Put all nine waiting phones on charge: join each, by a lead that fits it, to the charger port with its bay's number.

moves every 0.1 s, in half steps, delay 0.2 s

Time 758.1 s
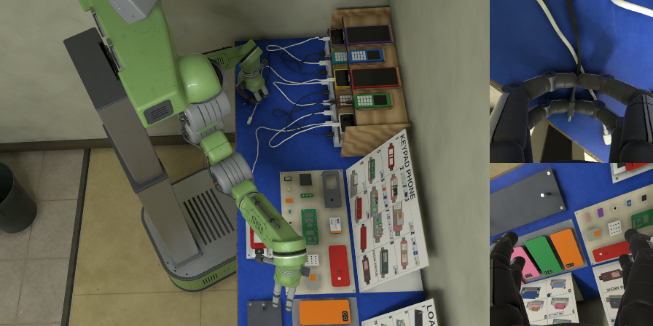C562 R503879358500600500529500596126t518426647i518574647m482574647r482426647e466840421 L476930546500600500576500435000t518512629i518498630m482490630r482511630e400865531

L500468500i500510494m500512494
hold
Lt500494497r500488494
hold
L497496503500496500500t500492496i500512492m500514492r500486493
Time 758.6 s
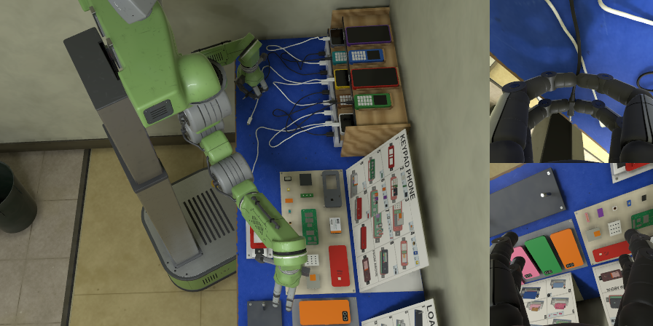C562 R503879358500600500529500596126t518426647i518574647m482574647r482426647e466840421 L476923546500600500576500435000t518512630i518498630m482491631r482511630e400864531

L498474510500482500500t500490494i500515489m500517489r500483490
L500446516500464500500i500516489m500518489r500482490
L501422521500448500500
L501412523500436500500
L507416522500430500500t500490494
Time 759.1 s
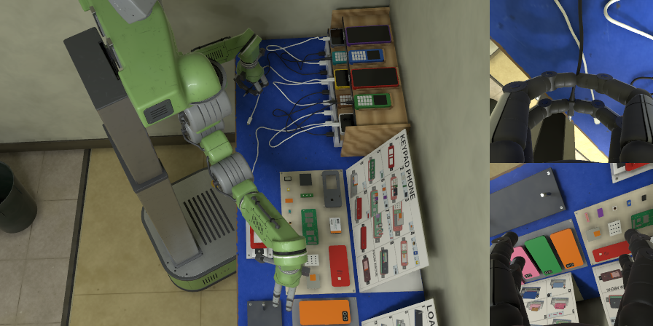C562 R503879358500600500529500596126t518426647i518574647m482574647r482426647e466840421 L476915548500600500587500451000t518511630i518499630m482491631r482510630e402862531

L512430519500428502500
L517448516500428502500r500482489
L522460511500430502500
L525464508500430502500
L525468506500430500500
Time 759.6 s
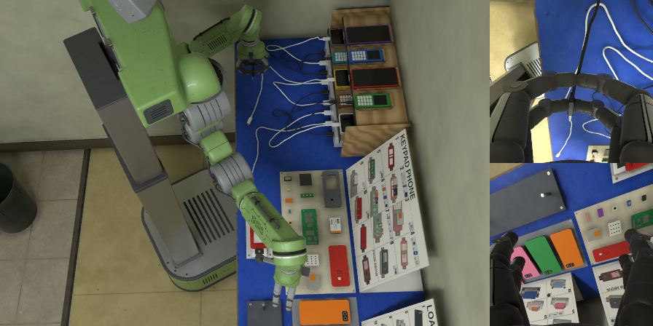C562 R503879358500600500529500596126t518426647i518574647m482574647r482426647e466840421 L480896553501600500599499515000t518511630i518499630m482491631r482510630e410857533

L527468506500430500500
L530468505500432500500
L541472501500432500500
L558478499500430500500i500516488
L579484497498432500500
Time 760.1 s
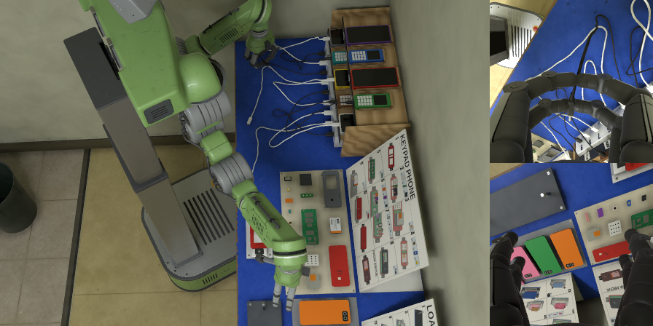C562 R503879358500600500529500596126t518426647i518574647m482574647r482426647e466840421 L488887554500600500569500572000t518511630i518499630m482491631r482510630e420852536

L595492495498436498500
L606498495500442498500
L610502494500450498500
L610506494499460496500
L608510496500470492500
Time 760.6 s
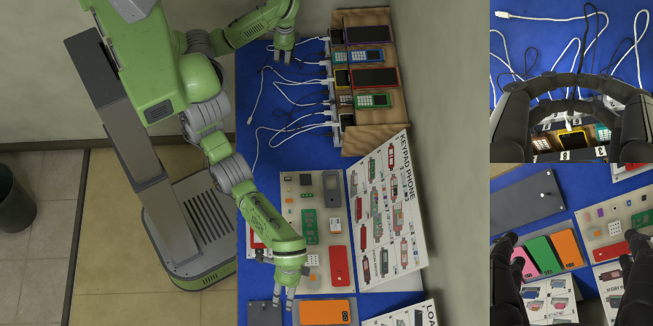C562 R503879358500600500529500596126t518426647i518574647m482574647r482426647e466840421 L513885553499600500516500599000t518511630i518499630m482491631r482510630e445850539

L603512497500482490500
L595512499500492490500
L572508500
L547504500502500492500
L522500501
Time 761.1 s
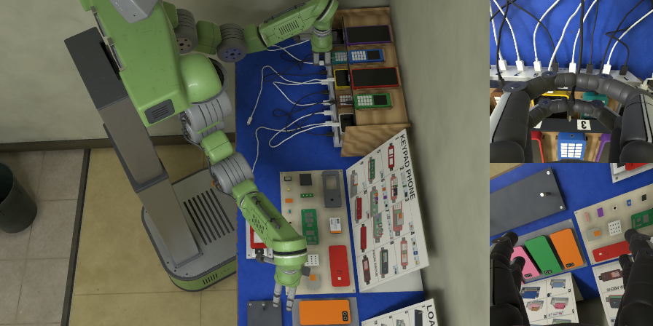C562 R503879358500600500529500596126t518426647i518574647m482574647r482426647e466840421 L541888552502600500496500600000t518511630i518499630m482491631r482510630e466844541

hold
L498500502
L498500502498500498500
hold
hold
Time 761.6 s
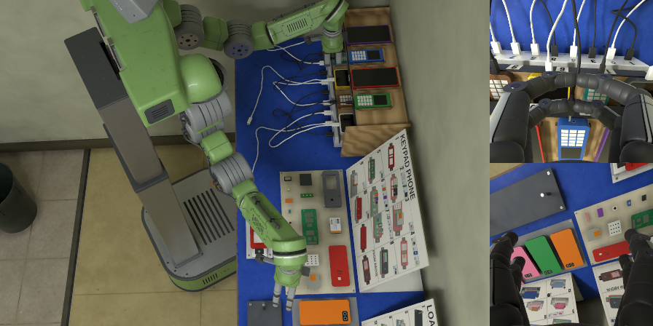C562 R503879358500600500529500596126t518426647i518574647m482574647r482426647e466840421 L546889551505600500496500600000t518511630i518499630m482491631r482510630e468843541

hold
hold
hold
hold
hold
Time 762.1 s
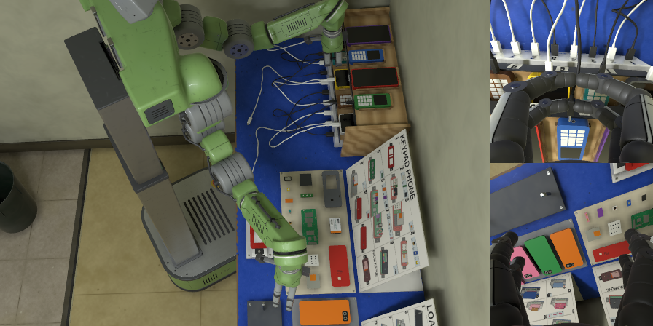C562 R503879358500600500529500596126t518426647i518574647m482574647r482426647e466840421 L546889551505600500496500600000t518511630i518499630m482491631r482510630e468843541

hold
hold
L503500507501500506500
L506502512500500510500
L508502510
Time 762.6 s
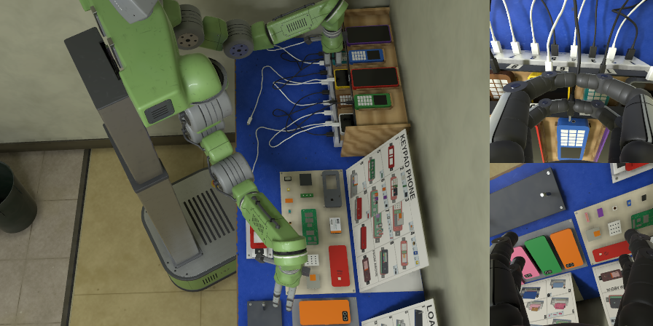C562 R503879358500600500529500596126t518426647i518574647m482574647r482426647e466840421 L546889552503600500496500600000t518511630i518499630m482491631r482510630e469842541

L507502506500498502500
L506502501
L506500501
hold
hold
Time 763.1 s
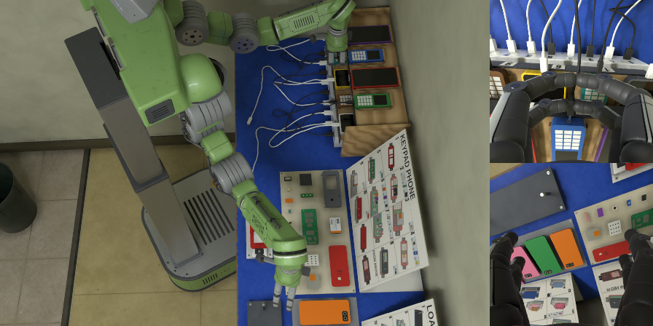C562 R503879358500600500529500596126t518426647i518574647m482574647r482426647e466840421 L549890553500600500495500600000t518511630i518499630m482491631r482510630e473838542

hold
hold
hold
hold
hold
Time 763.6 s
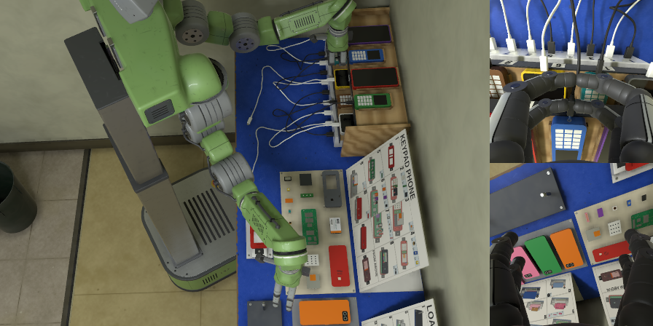C562 R503879358500600500529500596126t518426647i518574647m482574647r482426647e466840421 L549890553500600500495500600000t518511630i518499630m482491631r482510630e473838542

hold
hold
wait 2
L502496500
L506496499
L512496501
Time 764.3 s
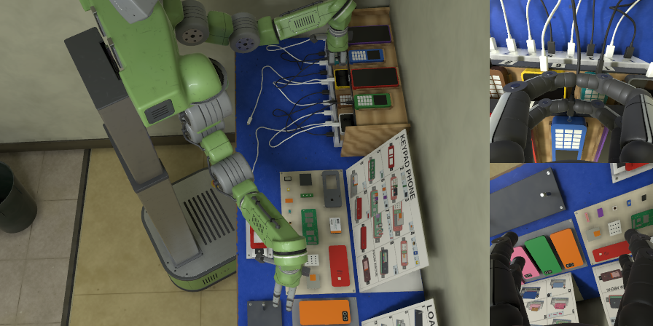C562 R503879358500600500529500596126t518426647i518574647m482574647r482426647e466840421 L549890553500600500495500600000t518511630i518499630m482491631r482510630e473837542

L516494502
L518494502
L520494502
hold
hold
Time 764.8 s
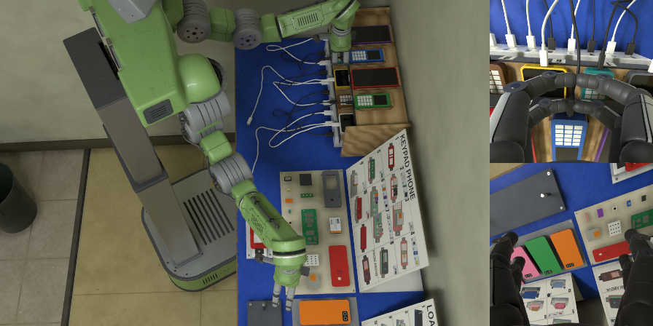C562 R502879358500600500529500596126t518426647i518574647m482574647r482426647e466840421 L552890553500600500495500600000t518511630i518499630m482491631r482510630e476833543

hold
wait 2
L508494502
hold
L499496504
L491498504r500483490
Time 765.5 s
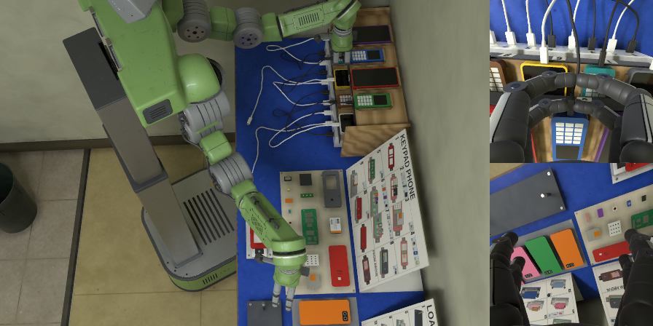C562 R502879358500600500529500596126t518426647i518574647m482574647r482426647e466840421 L552890553500600500495500600000t518511630i518499630m482491631r482510630e477833542

L491500504t500493496i500509492m500513492r500488493
Lt500500499i500495498m500502497r500498498
Lt500505501i500486500m500494500r500506500
Lt500506501i500485500m500493499r500507500
Lt500505502i500488501m500493500r500507501
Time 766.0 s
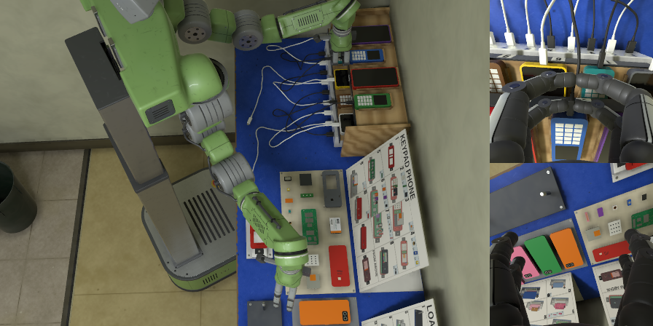C562 R503879358500600500529500596126t518426647i518574647m482574647r482426647e466840421 L552890553500600500495500600000t518511629i518495630m482489631r482511630e475835542

Li500495500m500497500r500503500
Li500499500
L496496499t500499500i500501500m500501500r500499500
L492478500
L484464500500504500500t500502499i500498500m500498500r500503500
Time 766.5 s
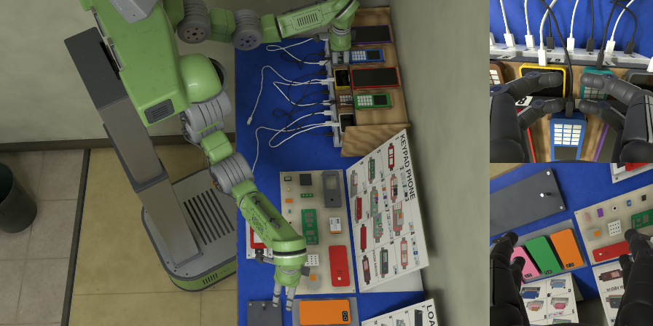C562 R503879358500600500529500596126t518426647i518574647m482574647r482426647e466840421 L551890554500600500495500600019t518517631i518483630m482483630r482517630e475835543

L464482498500520500500t500504499i500497500m500497500
L442512493500540500500t500503500m500497500
L421534488500560500500
L407544485500572502500
L402548482502578502500
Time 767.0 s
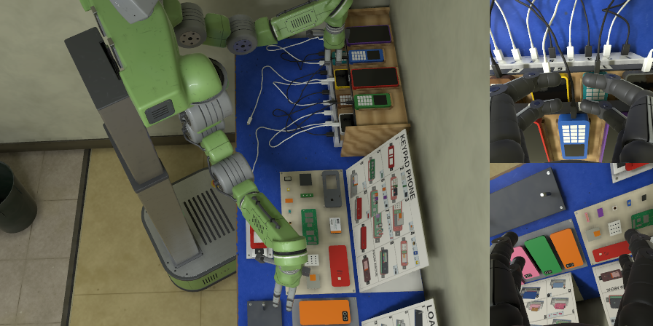C562 R503879358500600500529500596126t518426647i518574647m482574647r482426647e466840421 L543888552501600500516500599023t518520630i518481630m482481630r482519630e465845541

L402550482502580502500
L406548481500578502500
L408548479500578502500
L406548479500580502500
L409548477500578502500
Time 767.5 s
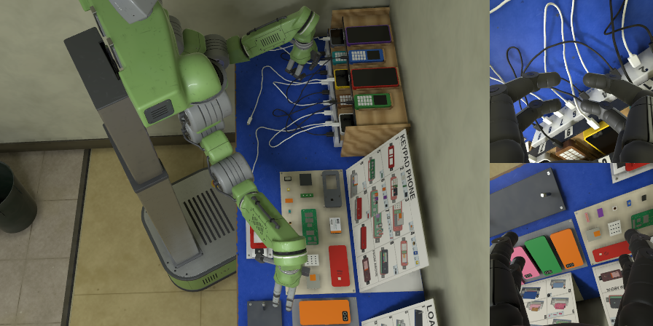C562 R503879358500600500529500596126t518426647i518574647m482574647r482426647e466840421 L517900547501600500577499563024t518520631i518480630m482480631r482520631e440860537

L411548476500578502500
L409548475500578500500
L410548473500578500500
L414548472500574500500
L435552477500556500500
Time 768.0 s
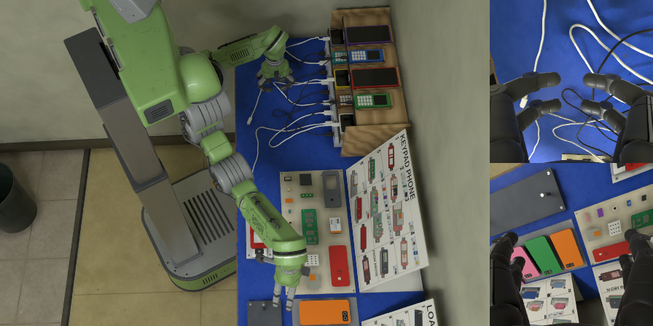C562 R503879358500600500529500596126t518426647i518574647m482574647r482426647e466840421 L493914541501600500600499494024t518520631i518480630m482480631r482520631e415866533

L458552486500534500500
L480534496500516500500
hold
hold
hold
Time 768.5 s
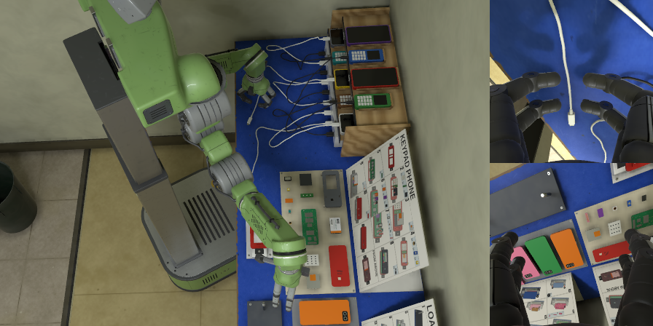C562 R503879358500600500529500596126t518426647i518574647m482574647r482426647e466840421 L481925536501600500591499458024t518520631i518480630m482480631r482520631e404868532

hold
hold
L489504483500498500500t500497500i500501500m500501500r500499500
L483510467500494500500t500494498i500506498m500506498r500494498
L480512461500492500500t500498499i500501499m500502499r500499499
L480512461500492500500t500496498i500506497m500506497r500494497
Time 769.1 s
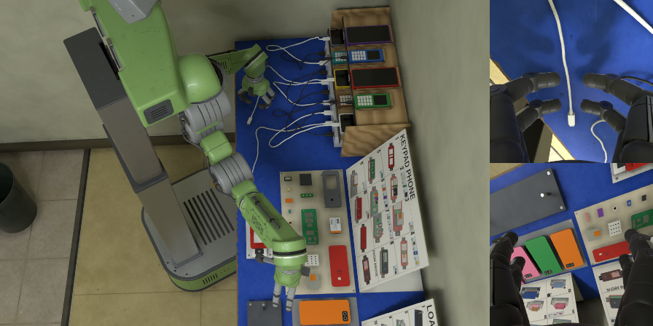C562 R503879358500600500529500596126t518426647i518574647m482574647r482426647e466840421 L480926534500600500591500459021t518518631i518481630m482481630r482519630e402868532

L481514467498494500500t500502501i500499501m500499501r500501501
L485518474498496500500i500499502
L491520486
L497520495
hold
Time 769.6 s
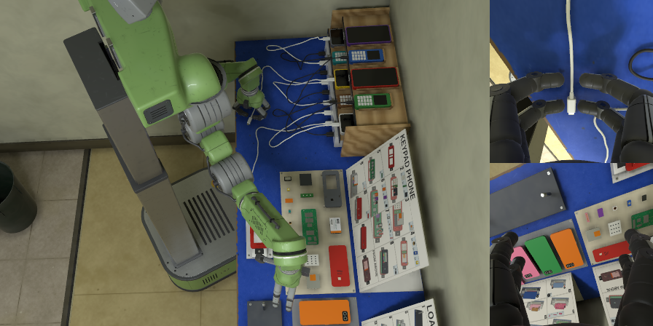C562 R503879358500600500529500596126t518426647i518574647m482574647r482426647e466840421 L475930525501600500593500464018t518517630i518483630m482483630r482517630e398868533

L498504502
Lt500495501i500504501m500504501r500496501
hold
Lt500495500i500505500m500504500r500495500
L496506501t500497500i500505500m500505500r500495500
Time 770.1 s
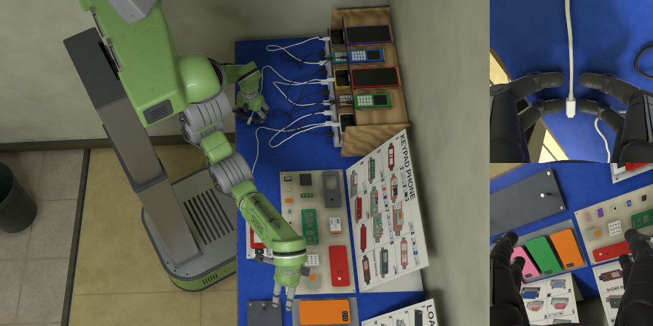C562 R503879358500600500529500596126t518426647i518574647m482574647r482426647e466840421 L476931524501600500593499464012t518513631i518485631m482485630r482515631e399869533

Lt500497500i500505500m500505500r500495500
Lt500497500i500505500m500499500r500501500
Lt500497500i500505500m500499500r500501500
Lt500496500i500505500
hold
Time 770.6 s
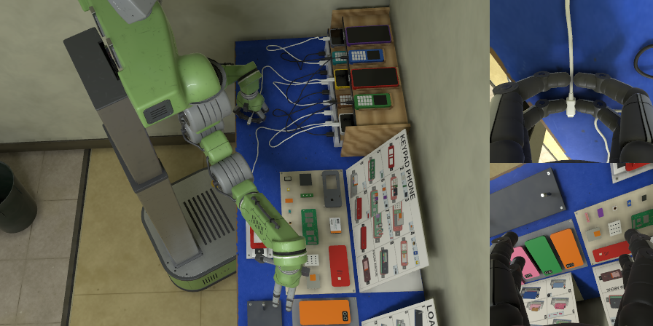C562 R503879358500600500529500596126t518426647i518574647m482574647r482426647e466840421 L476931524501600500593499464000t518509630i518493630m482487630r482513630e399869533

Lt500496500i500505500
Lt500499499i500504498m500503499r500497499
Lt500494495i500511493m500511494r500489494
Lt500489492i500517488m500517490r500482489
Lt500487491i500519487m500518489r500482488
L497496503t500488492r500482489
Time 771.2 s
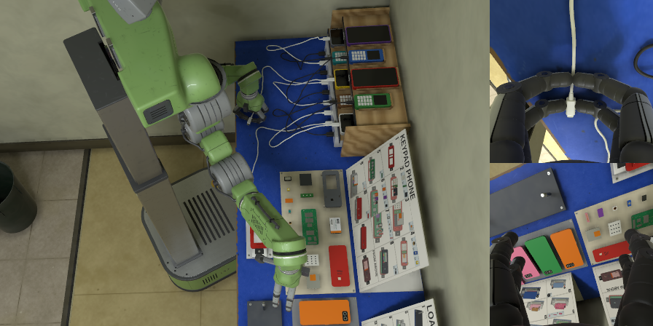C562 R503879358500600500529500596126t518426647i518574647m482574647r482426647e466840421 L476931524501600500593499464000t518508630i518494630m482488629r482511630e398869533

L495484503
L498466502
L500454500t500487491
L500460500
L498480502
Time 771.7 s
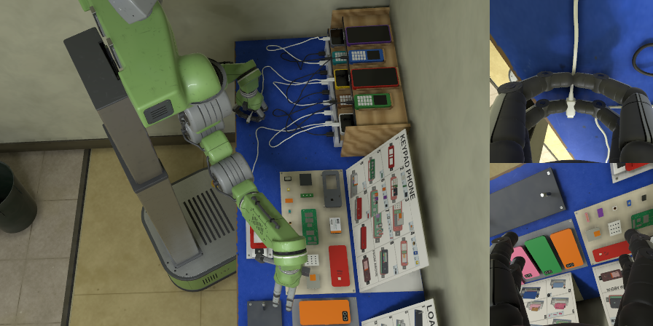C562 R503879358500600500529500596126t518426647i518574647m482574647r482426647e466840421 L475926524501600500593499464000t518508630i518495630m482488630r482511630e398868533

Lm500518489
hold
hold
hold
hold
L500500502
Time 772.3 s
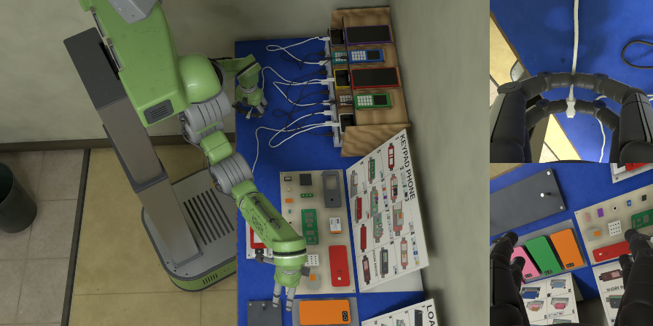C562 R503879358500600500529500596126t518426647i518574647m482574647r482426647e466840421 L475923524501600500593499464000t518507630i518494630m482488630r482511630e399867533

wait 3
L501474515500486500500
L503444531500470500500
L508420547500456500500
L510408556500446502500
L516410563500438502500
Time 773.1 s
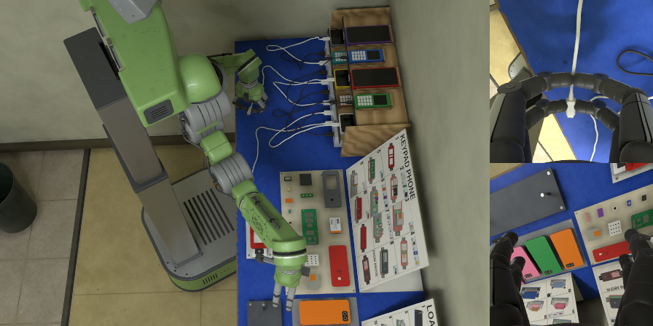C562 R503879358500600500529500596126t518426647i518574647m482574647r482426647e466840421 L476915529501600500598499478000t518507630i518494630m482488630r482511630e401866532

L524420567500430500500
L530438566500426500500
L533452565502426502500
L535458561502426502500
L538460560500428500500
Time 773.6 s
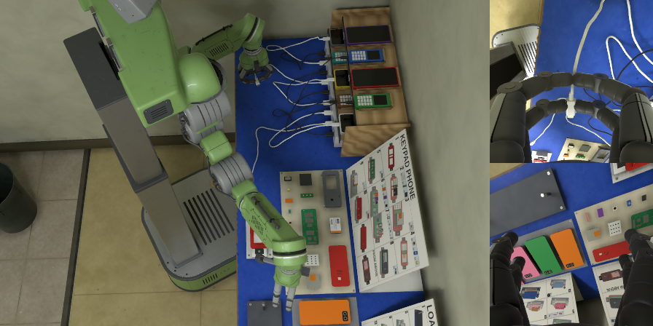C562 R503879358500600500529500596126t518426647i518574647m482574647r482426647e466840421 L483894546501600499592499540000t518507630i518494630m482488630r482511630e413859534

L548464560500426500500
L561470559500428500500
L577480556502434500500
L590490555502440498500
L599498551502446498500
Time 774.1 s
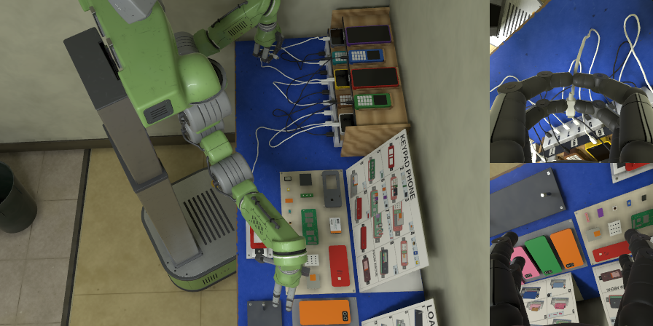C562 R503879358500600500529500596126t518426647i518574647m482574647r482426647e466840421 L497885561500600499546501589000t518507630i518494630m482488630r482511630e431850541

L602502546500454498500
L606508538501464494500
L606514532502474492500
L603520523500486490500
L597522516501496486500
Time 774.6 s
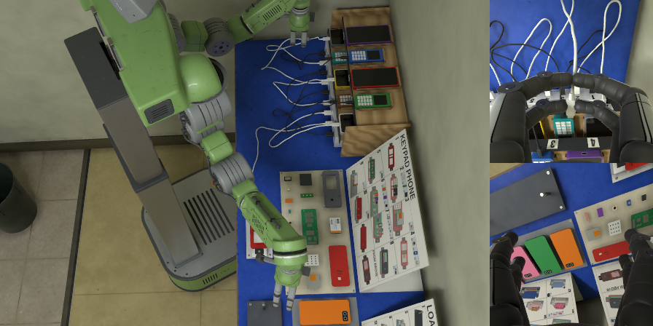C562 R503879358500600500529500596126t518426647i518574647m482574647r482426647e466840421 L525886574499600499503501600000t518507630i518494630m482488630r482511630e458847551

L576516507
L553506502502502492500
L527500500
hold
hold
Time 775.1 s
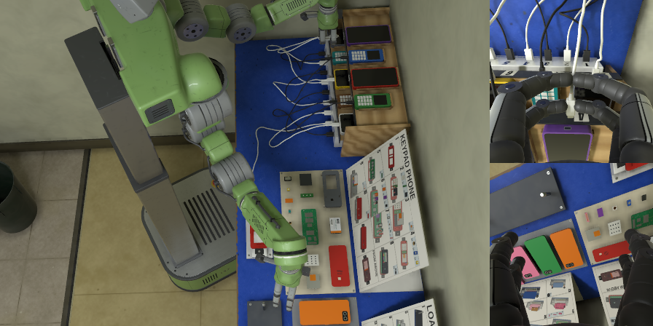C562 R503879358500600500529500596126t518426647i518574647m482574647r482426647e466840421 L546890577504600500499500600000t518507630i518494630m482488630r482511630e470838553

L496500499501502496500
Le496478499
Le500474500
Le502472500
Le502472500
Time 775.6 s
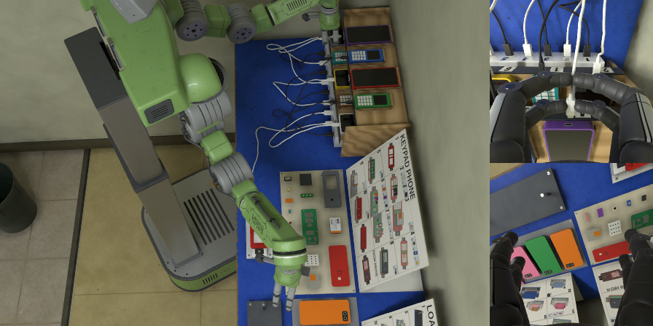C562 R503879358500600500529500596126t518426647i518574647m482574647r482426647e466840421 L546891577507600500500500600000t518507630i518494630m482488630r482511630e469839553

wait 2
L506494499500498502500
L513490497499498504500
L513494497
L508502500500500502500
L508502502
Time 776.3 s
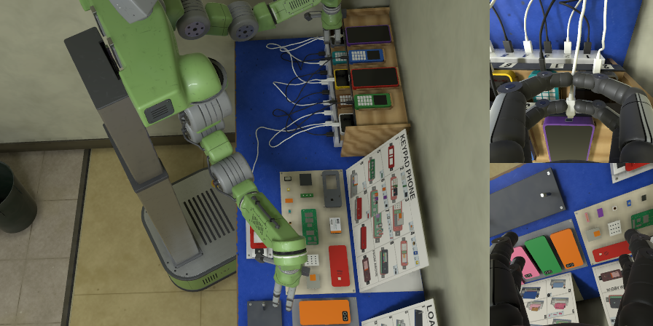C562 R503879358500600500529500596126t518426647i518574647m482574647r482426647e466840421 L548889577505600500499500600000t518507630i518494630m482488630r482511630e472835553

L506500501
L500500500
hold
hold
L500498500
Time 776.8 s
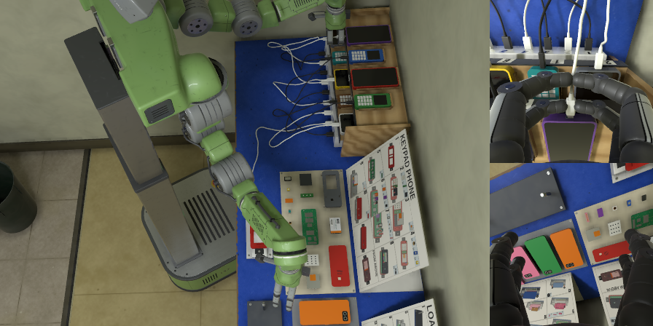C562 R503879358500600500529500596126t518426647i518574647m482574647r482426647e466840421 L550890577504600500499500600000t518507630i518494630m482488630r482511630e474833554

hold
hold
L496498499
hold
L496498499
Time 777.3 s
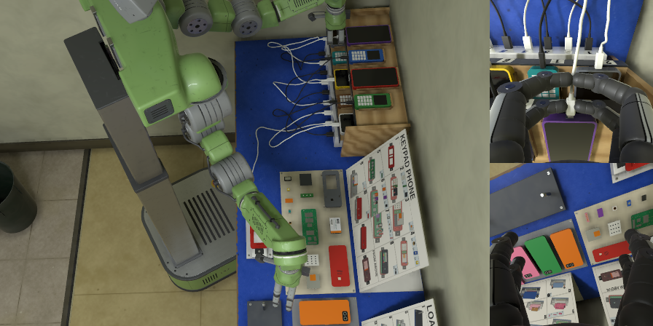C562 R503879358500600500529500596126t518426647i518574647m482574647r482426647e466840421 L550890577504600500499500600000t518507630i518494630m482488630r482511630e474833554

L498498498
L500498498
L502496498
L502496500
L502498500
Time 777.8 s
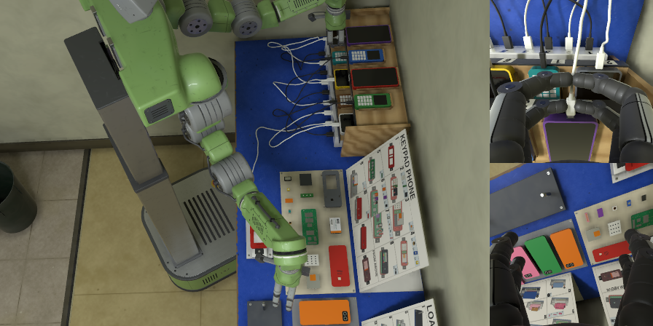C562 R503879358500600500529500596126t518426647i518574647m482574647r482426647e466840421 L550890576504600500499500600000t518507630i518494630m482488630r482512630e474833553

Lr500481488
hold
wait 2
L502496500
L506496501
L508496500
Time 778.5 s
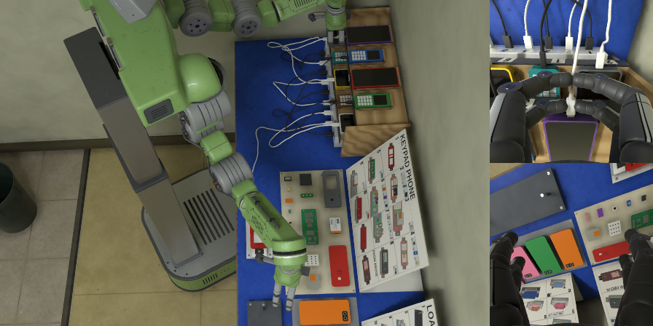C562 R503879358500600500529500596126t518426647i518574647m482574647r482426647e466840421 L551890576504600500499500600000t518507630i518494630m482488630r482511630e474832554

hold
hold
hold
L504494501
hold
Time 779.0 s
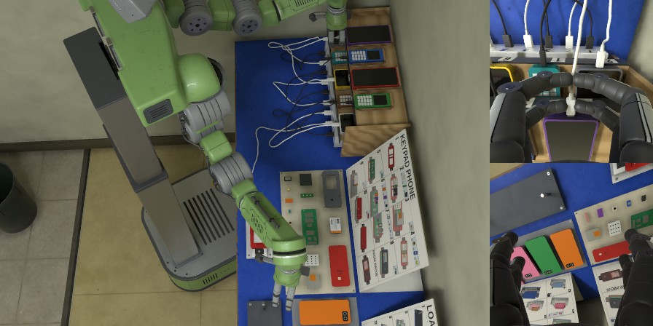C562 R503879358500600500529500596126t518426647i518574647m482574647r482426647e466840421 L551890576504600500499500600000t518507630i518494630m482488630r482511630e475831554

hold
L510494500
L516494502
L514492501
L508494500
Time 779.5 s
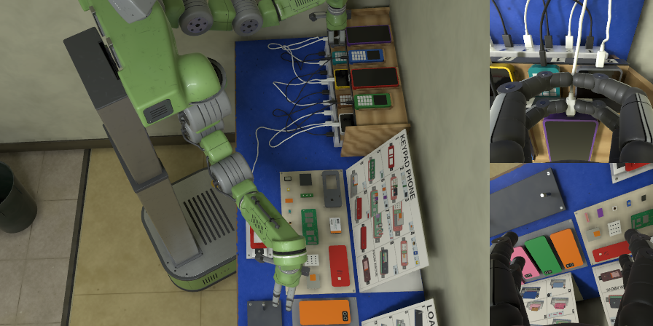C562 R503879358500600500529500596126t518426647i518574647m482574647r482426647e466840421 L552890576504600500499500600000t518507630i518494630m482488630r482511630e476829554

hold
hold
L500498502
L493500505r500482489
L491500504t500493494i500512491m500513492r500487492
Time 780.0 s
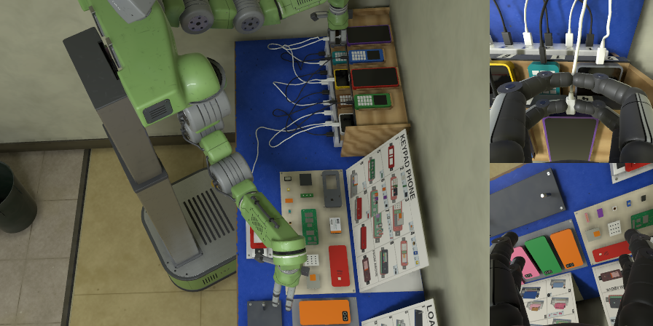C562 R503879358500600500529500596126t518426647i518574647m482574647r482426647e466840421 L552890576504600500499500600000t518507630i518494630m482488630r482511630e476830554

Lt500503498i500499497m500503498r500498498
Lt500509500i500489500m500495500r500506500
Lt500510501i500487501m500494501r500507501
Lm500494501r500507501
Li500495501r500503501
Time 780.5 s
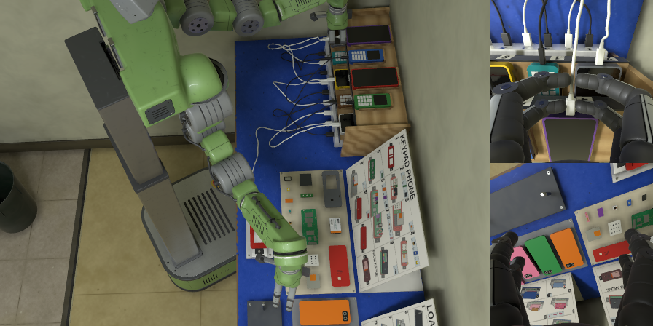C562 R503879358500600500529500596126t518426647i518574647m482574647r482426647e466840421 L552890577504600500499500600013t518515630i518486630m482485630r482515630e475831554

Li500499500m500499500
L496496499r500499500
L492478500t500499500
L484460500t500501500i500498500m500498500r500502500
L463464490500506502500t500502500r500502500
L442480477499514504500
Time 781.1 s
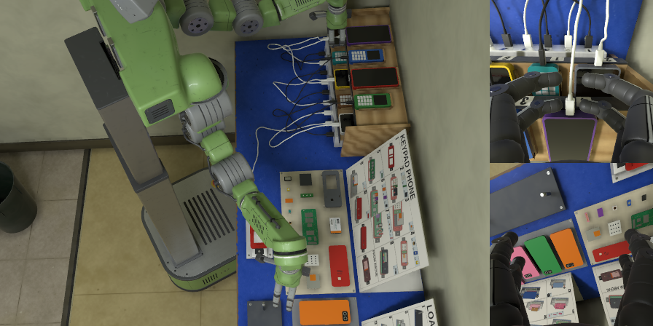C562 R503879358500600500529500596126t518426647i518574647m482574647r482426647e466840421 L551887577504600500499500600020t518518631i518482631m482482631r482518631e474833554

L423488460501524506500
L412492445501532506500
L413500433501540506500
L421508425499546504500
L426514420499548504500
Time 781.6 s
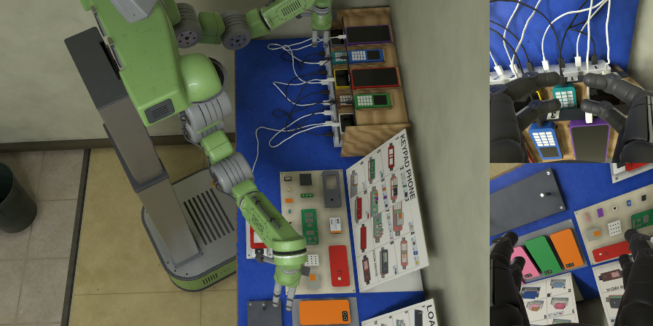C562 R503879358500600500529500596126t518426647i518574647m482574647r482426647e466840421 L533883567502600500519499598024t518520631i518480631m482480631r482520631e459846546

L428516418499550504500
L431516417499550504500
L431516417500550502500
L433516417500550502500
L433518415500550502500
